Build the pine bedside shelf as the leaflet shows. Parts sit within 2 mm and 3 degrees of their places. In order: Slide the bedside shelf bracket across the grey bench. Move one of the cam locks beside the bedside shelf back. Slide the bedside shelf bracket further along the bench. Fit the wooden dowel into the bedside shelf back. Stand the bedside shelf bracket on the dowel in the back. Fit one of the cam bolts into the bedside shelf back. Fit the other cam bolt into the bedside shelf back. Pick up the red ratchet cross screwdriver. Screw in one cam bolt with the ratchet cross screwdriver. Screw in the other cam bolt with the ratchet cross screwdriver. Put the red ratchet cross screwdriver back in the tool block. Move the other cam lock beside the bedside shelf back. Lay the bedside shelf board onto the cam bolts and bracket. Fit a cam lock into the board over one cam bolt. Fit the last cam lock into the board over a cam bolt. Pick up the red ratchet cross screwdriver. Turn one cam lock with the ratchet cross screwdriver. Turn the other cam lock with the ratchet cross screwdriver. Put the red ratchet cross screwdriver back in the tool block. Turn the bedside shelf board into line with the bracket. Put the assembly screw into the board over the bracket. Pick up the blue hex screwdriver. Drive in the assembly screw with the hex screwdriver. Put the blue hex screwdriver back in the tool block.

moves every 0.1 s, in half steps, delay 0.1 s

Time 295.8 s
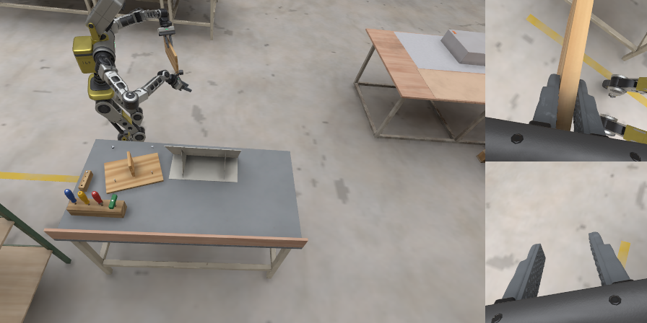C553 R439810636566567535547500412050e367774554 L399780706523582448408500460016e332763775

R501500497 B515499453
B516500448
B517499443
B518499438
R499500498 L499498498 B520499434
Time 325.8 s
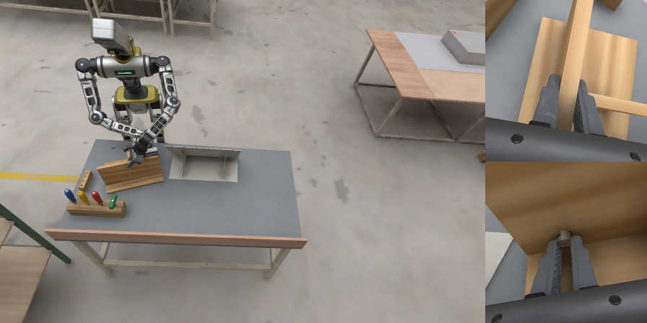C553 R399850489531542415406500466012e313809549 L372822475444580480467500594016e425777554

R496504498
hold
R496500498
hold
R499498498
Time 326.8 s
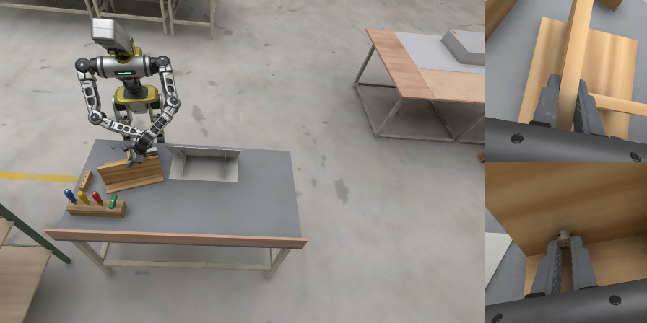C553 R398850489531542415406500466012e313809549 L372822475444580480467500594016e425777554

R501504497
R501504494
hold
hold
hold
R501502497
R499502498
hold
R500502500
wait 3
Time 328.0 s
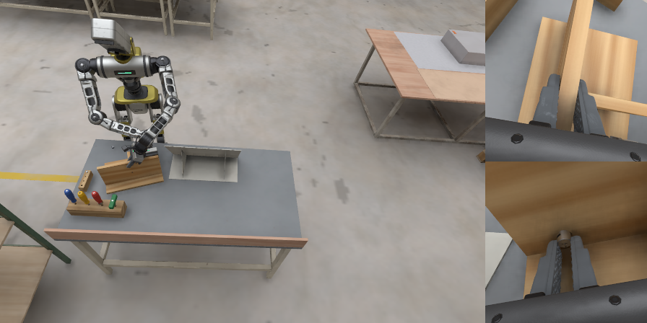C553 R398850489531542415406500466012e313809549 L372822475444580480467500594016e425777554

R499504498
hold
R498504497
R498502497
R496500498
R499498498
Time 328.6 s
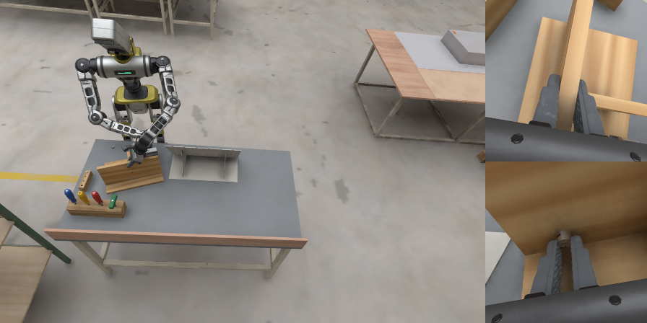C553 R398850488531542415406500466012e313809549 L372822475444580480467500594016e425777554

R501496497
R502496499
R503498501
R504502500
R506504501
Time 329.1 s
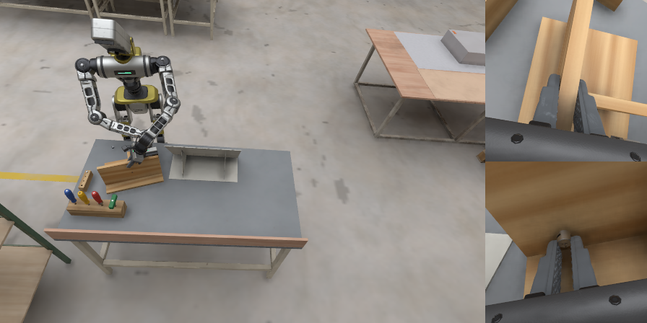C553 R398849489531542415406500466012e312809549 L372822475444580480467500594016e425777554

R504506500
R503508501
R500508500
R496506498
R495504496
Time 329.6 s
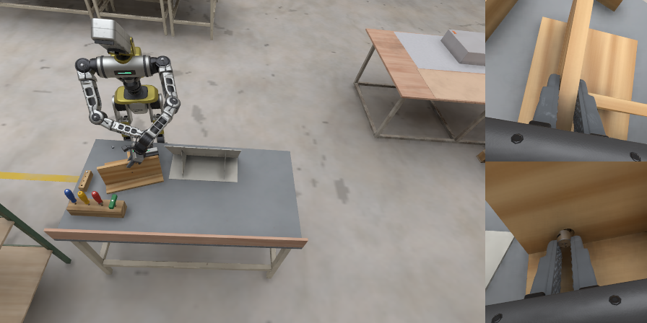C553 R399851489531542415406500466012e314809549 L372822475444580480467500594016e425777554

R495502496
R493500497
R493496497
R498494497
R502494499
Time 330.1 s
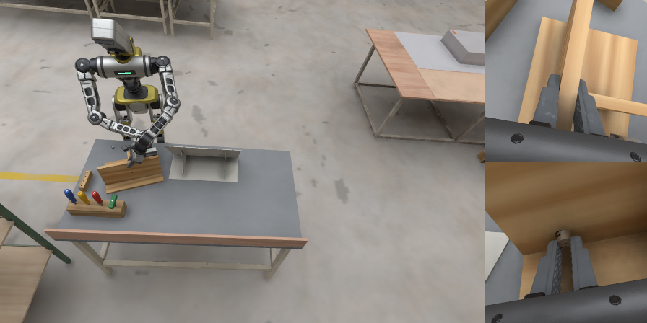C553 R397850488531542415406500466012e312809549 L372822475444580480467500594016e425777554

R504496500
R504500500
R504504500
R502508499
R501506497
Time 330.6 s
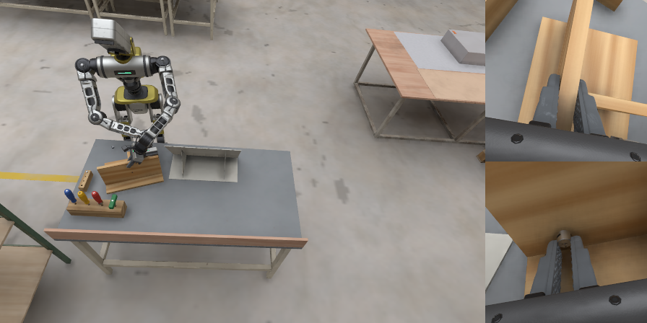C553 R398850489531542415406500466012e313809549 L372822475444580480467500594016e425777554

R501504494
hold
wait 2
R499504498
R498506501
R499506498
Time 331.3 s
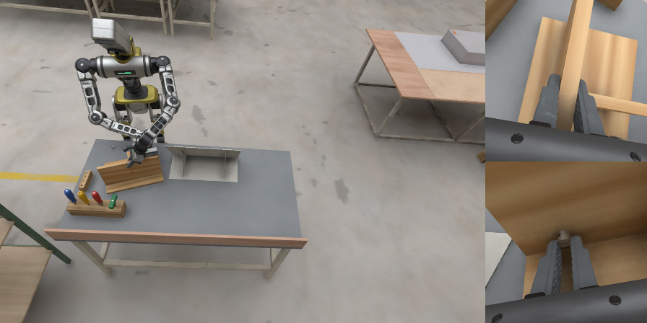C553 R398850489531542415406500466012e313809549 L372822475444580480467500594016e425777554

R501502494
R502500492
R502502492
hold
hold
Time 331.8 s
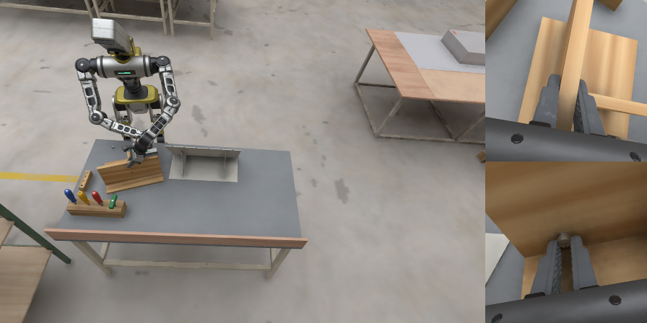C553 R398851487531542415406500466012e313809549 L372822475444580480467500594016e425777554

hold
R503502493
R504502491
R504502491
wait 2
R503502493
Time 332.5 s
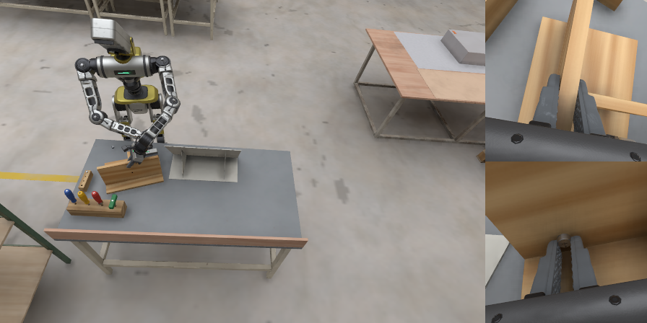C553 R399851487530542415406500466012e314809549 L372822474444581480467500594016e425777554

hold
hold
R501502497500500500500
hold
hold
hold
R499502498
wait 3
R499502498500500500510
hold
hold
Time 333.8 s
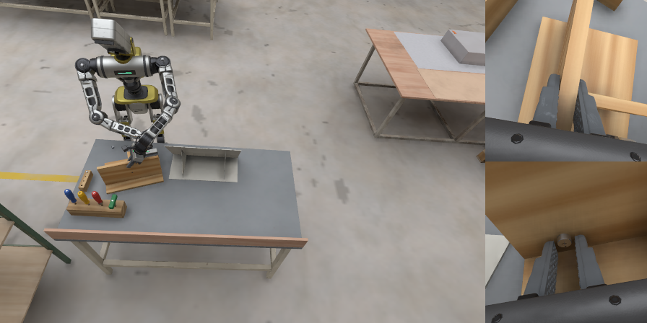C553 R399851487530542414406500466022e314809549 L372822474444581480467500594016e425777554

R502500499
hold
R500498504
R496498509
R494498513
R496498512
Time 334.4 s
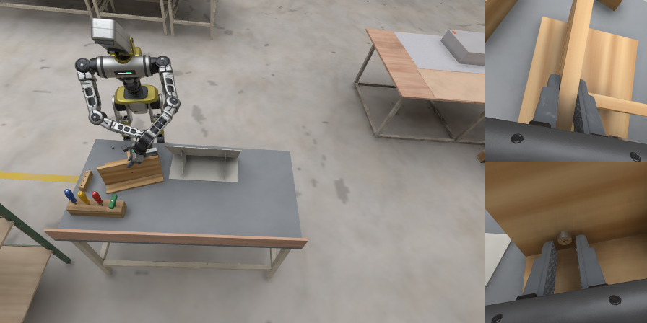C553 R398850488530542414406500466022e313809549 L372822474444581480467500594016e425777554

R498498508
hold
hold
R501502497500500500478
hold
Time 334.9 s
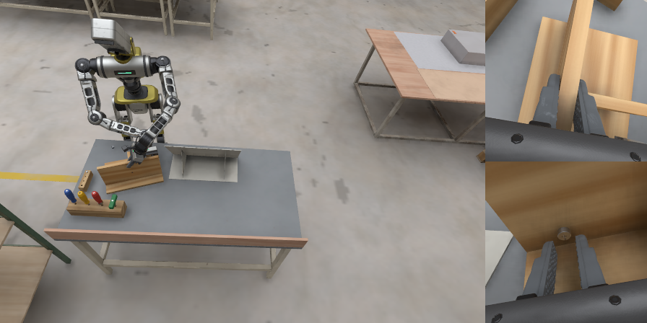C553 R398850490530542414406500466022e312810549 L372822474444581480467500594016e425777554

hold
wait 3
R504500491 L501526502501496497500
R507500484 L500532504500494500500
R506502480 L500534504
R506502480
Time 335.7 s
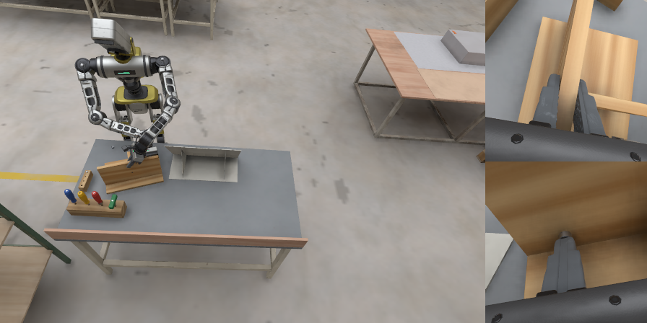C553 R398849488530542414406500466000e313809549 L372822475444580480467500594016e425777554

R506502480
R505500474500500500500
hold
R499498472 L500534504502494499500
L500534507
